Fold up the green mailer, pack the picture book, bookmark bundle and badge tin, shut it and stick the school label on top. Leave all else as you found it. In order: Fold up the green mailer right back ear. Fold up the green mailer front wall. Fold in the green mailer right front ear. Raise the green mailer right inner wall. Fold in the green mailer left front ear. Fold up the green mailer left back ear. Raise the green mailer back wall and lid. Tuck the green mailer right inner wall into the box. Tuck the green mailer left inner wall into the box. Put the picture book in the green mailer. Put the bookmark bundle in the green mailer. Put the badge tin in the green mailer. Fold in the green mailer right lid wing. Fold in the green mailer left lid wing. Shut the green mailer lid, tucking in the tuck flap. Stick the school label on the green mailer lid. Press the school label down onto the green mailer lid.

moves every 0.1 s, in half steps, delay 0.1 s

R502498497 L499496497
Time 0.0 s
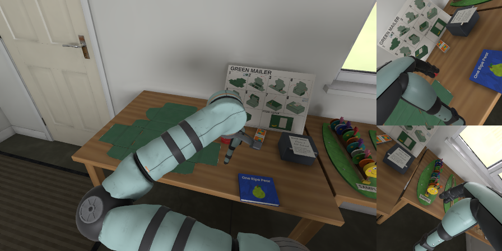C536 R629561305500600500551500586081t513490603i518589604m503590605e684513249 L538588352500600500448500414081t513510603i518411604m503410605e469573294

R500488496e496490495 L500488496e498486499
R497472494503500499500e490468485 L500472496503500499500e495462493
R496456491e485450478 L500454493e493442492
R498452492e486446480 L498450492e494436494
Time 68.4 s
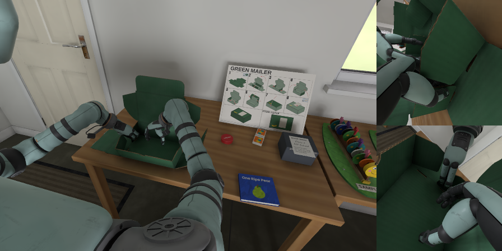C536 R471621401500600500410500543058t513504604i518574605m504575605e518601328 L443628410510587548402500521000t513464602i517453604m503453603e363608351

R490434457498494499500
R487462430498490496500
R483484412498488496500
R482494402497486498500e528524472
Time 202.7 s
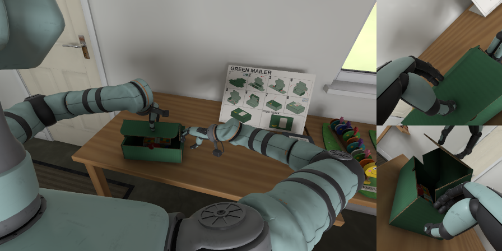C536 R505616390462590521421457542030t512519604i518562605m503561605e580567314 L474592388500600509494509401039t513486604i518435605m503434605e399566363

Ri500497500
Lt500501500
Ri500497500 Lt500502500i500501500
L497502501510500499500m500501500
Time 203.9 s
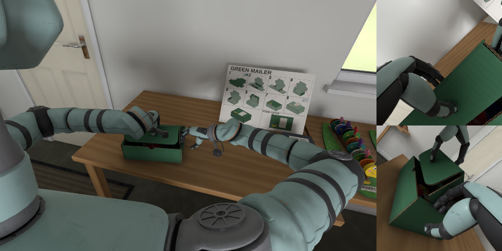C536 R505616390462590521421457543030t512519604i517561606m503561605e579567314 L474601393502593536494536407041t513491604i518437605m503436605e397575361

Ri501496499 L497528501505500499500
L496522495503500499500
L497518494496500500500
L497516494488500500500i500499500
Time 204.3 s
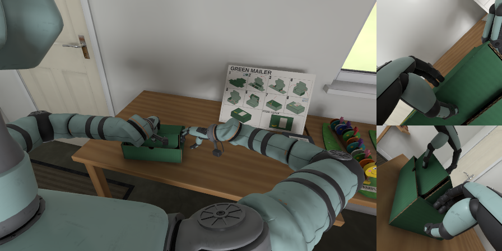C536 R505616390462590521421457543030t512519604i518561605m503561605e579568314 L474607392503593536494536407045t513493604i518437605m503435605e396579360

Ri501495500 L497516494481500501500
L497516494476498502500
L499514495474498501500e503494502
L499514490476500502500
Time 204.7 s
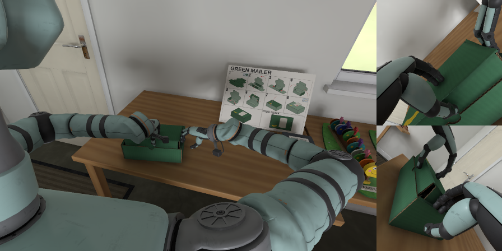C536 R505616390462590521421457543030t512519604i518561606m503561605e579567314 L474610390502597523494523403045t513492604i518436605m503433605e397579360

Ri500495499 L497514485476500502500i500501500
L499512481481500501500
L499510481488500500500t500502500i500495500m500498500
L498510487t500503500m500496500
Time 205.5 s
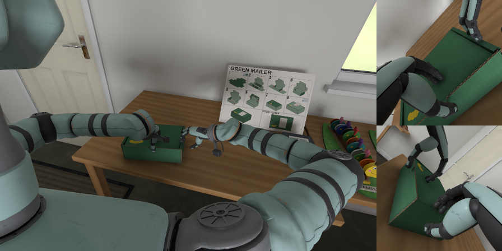C536 R505616390462590521421457543030t512519604i518561605m503561605e579567314 L474615386500600507494507400048t513490604i518431605m504430605e397579360

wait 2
L498488499
Ri500495499 L498472499
R497500498 L498460499m500501500
R498488496 L498458499
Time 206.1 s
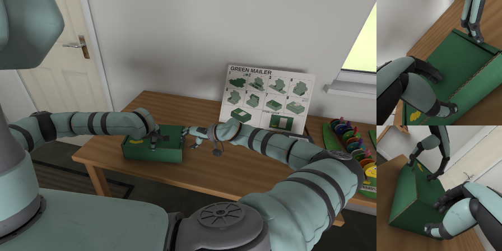C536 R505616390462590521421457543029t512519604i518560606m503561605e580567314 L474613386500600507494507400048t513491604i518431605m504429605e397578361

R505474496501504498500 L498468499
R516462493503508499500i500500499
R535470488506516501500i500503500 L498494496
R557488484512526502500m500499500
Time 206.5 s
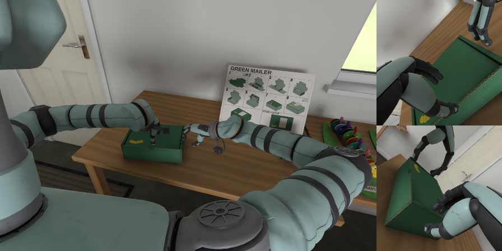C536 R507612389463590522422457545027t512519604i518556605m503561605e581563312 L474607386501600507494507400048t513491604i518431605m504430605e398574362

R570498482516532504500
R574502483516534504500
R574504483514534503500t500501500
R573506482514534503500t501500500i500501500m500499500
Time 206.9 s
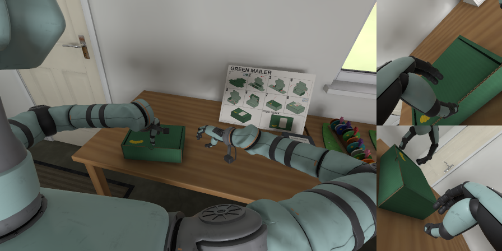C536 R522611387468586540435449556028t512519604i518559605m503560605e588562298 L474606386500600507494507400048t513491604i518431605m504430605e398574362

R573506482517534503500t501503500i500499500
R573504482517534503500t501509498i500495499m500497499
R574504483517534503500t500503500i500499500m500499500
R574504483516534504500t500498500i500501500
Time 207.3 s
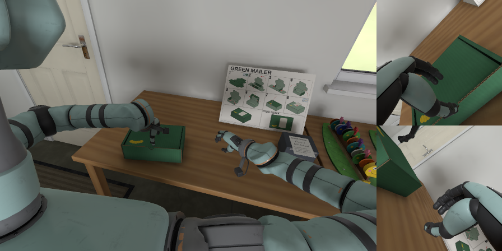C536 R539612384478580556452441565024t513522604i518558605m503559605e591568282 L474607386501600507494507400048t513491604i518431605m504430605e398574362

R574504483516534504500t499496501i500502501
R573504484517534503500t500498501i500502501e491550447
R573506484517534503500t500501500i500499500m500499500e488550452
R573506484517536503500t500501500i500499500e484554456
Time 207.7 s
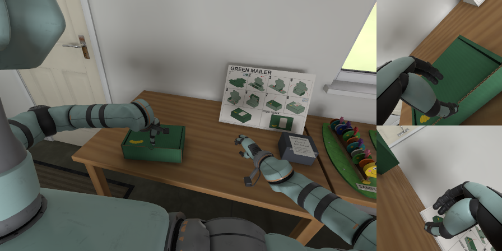C536 R556613381492572569470432567025t513521604i518559605m503558605e591578268 L474607386501600507494507400048t513491604i518431605m504430605e398574362

R573504484517536503500e479556460
R573504484519534504500e475558467
R572506483518534505500i500499500e472560472
R572506483516536504500
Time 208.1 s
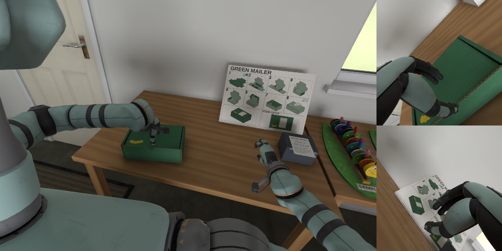C536 R574614378509562578490423563024t513521604i518558605m503557605e587588259 L474606386501600507494507400048t513491604i518431605m504430605e398574362

R572504486517536503500t500503500i500498500m500499500
R572504486517534503500t500508498i500495499m500497499
R572504486516534504500t500503500i500498500m500499500e468550503
R571504488516536504500t500499500i500500501e471544511
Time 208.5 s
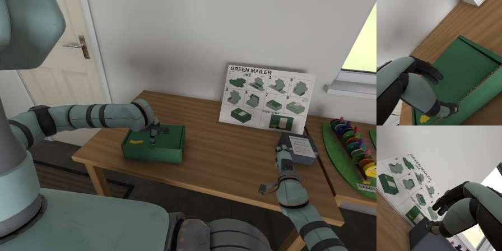C536 R592615375528553580508416554019t513524604i518555605m504556605e580601254 L474607386500600507494507400048t513491604i518431605m504430605e398574362

R570504487517536503500i500502501e469546517
R570504487517534503500i500501500
R551502492512526502500
R520498498
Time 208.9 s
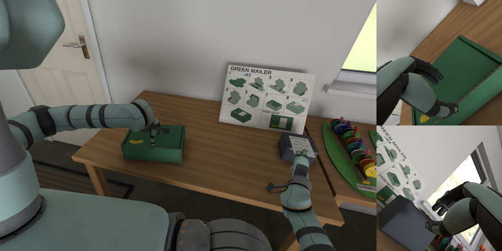C536 R609616372547545576522411539020t513524604i518556606m503556605e573610256 L474607386500600507494507400048t513491604i518431605m504430605e398574362

hold
hold
hold
hold
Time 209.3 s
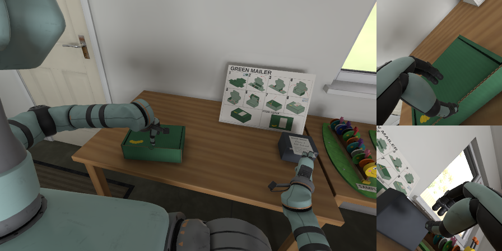C536 R612617371551544574525410536020t513523604i518556605m503556605e572612257 L474607386500600507494507400048t513491604i518431605m504430605e398574362

R496496502
R496494502
hold
hold
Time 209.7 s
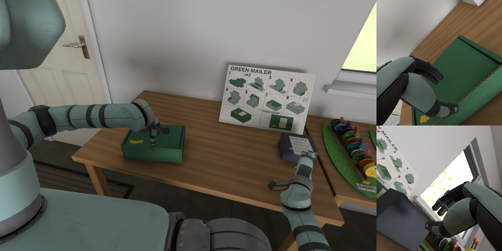C536 R612617372551544574525410536020t513523604i518556605m503556605e572612258 L474607386500600507494507400048t513491604i518431605m504430605e398574362

R499496502
R507496516500502500500
R516496532
R518496533
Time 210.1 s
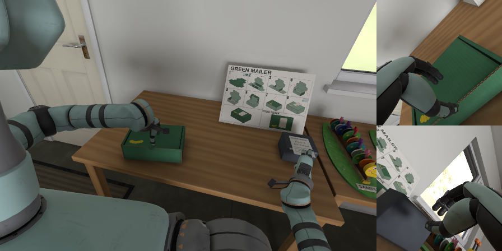C536 R613617375552544574525410536020t513523604i518556605m503556605e572612260 L474607386500600507494507400048t513491604i518431605m504430605e398574362

R516496525i500499500
R512496516t500504499i500497499m500499499
R507494508t500501500i500499500m500499500
R502494504t500503500i500498500m500499500
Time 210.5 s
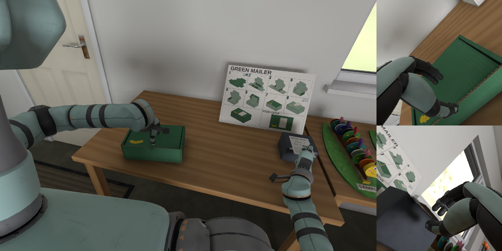C536 R617617380552544574525410536017t513525604i518554605m504555605e573612267 L474607386500600507494507400048t513491604i518431605m504430605e398574362

Rt500505499i500496499m500498500
Rt501509498i500493498m500497499
Rt500499500i500500501m500498500
Rt500498500i500501500m500500501
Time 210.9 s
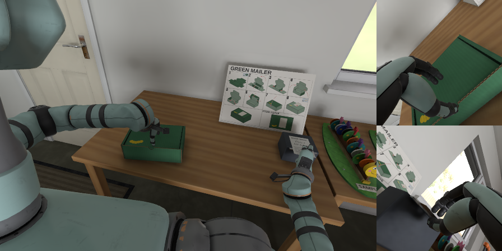C536 R617617381552544574525410536008t513531603i518549604m504553604e573612268 L474607386500600507494507400048t513491604i518431605m504430605e398574362

Rt499496502i500502501m500500501
Rt500498501i500499500
Rt500503499i500497499m500499499
Rt500500501i500501500m500499500
Rt500504500i500499500m500498500
Rt500499501i500501501
Rt500501500i500501500m500499500
Rt500505498i500497499m500498499
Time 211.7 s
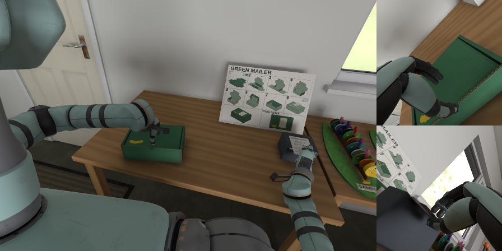C536 R617617381552544574525410536010t513529604i518551605m504551605e573612268 L474607386500600507494507400048t513491604i518431605m504430605e398574362

Rt500503500i500496500m500496500
Rt500503500i500498500m500499500
Rt500498501i500501501m500499501
Rt500499500i499500500m500499500
Rt500504498i500497499m500498499
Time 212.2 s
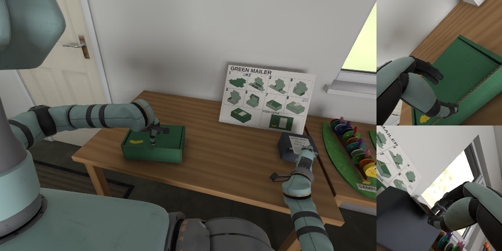C536 R617617381552544574525410536005t513531604i518549605m504549605e573612268 L474607386500600507494507400048t513491604i518431605m504430605e398574362

R498490499t500504500i500495500m500495500
R497482501
R498468503i500501500m500500501e513484505
R500458507t501500500i500499500m500499499e518478508
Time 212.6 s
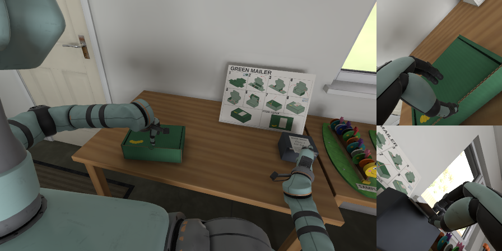C536 R617615381552544574525410536000t513533604i518545605m503546606e573612268 L474607386500600507494507400048t513491604i518431605m504430605e398574362

R502452508t501505498i500497499m500498498e519478511
R501450510t501508497i499494498m500495498
R502450513t501509496i499494497m500496498
R502450513t500509497i499494498m500496499
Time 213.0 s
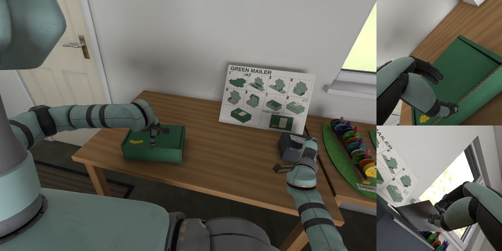C536 R618606383552544574525410536000t513534604i518544605m503545605e577607269 L474607386500600507494507400048t513491604i518431605m504430605e398574362

R502450513i500494498
R502452513t501507498i500495498m500498499
R501452510t500505498i500496498
R499450506e519468511
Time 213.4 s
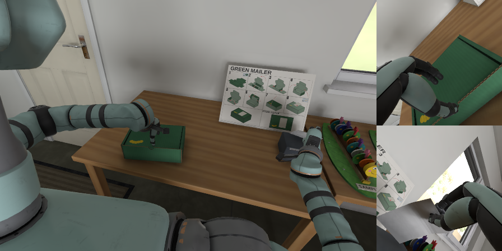C536 R618596386552544574525410536000t513535604i517543605m503544605e581601272 L474607386500600507494507400048t513491604i518431605m504430605e398574362

R497450498e519464504
R497454494
R497470494
hold
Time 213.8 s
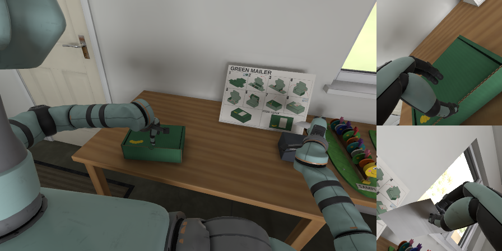C536 R619586387552544574525410536000t513534604i517544605m503544605e585594272 L474607386500600507494507400048t513491604i518431605m504430605e398574362

hold
R498496499
R489494499 L497494501500502500500t500497500i500503500m500503500
R452496500 L492482509502514497500t500495500m500501500
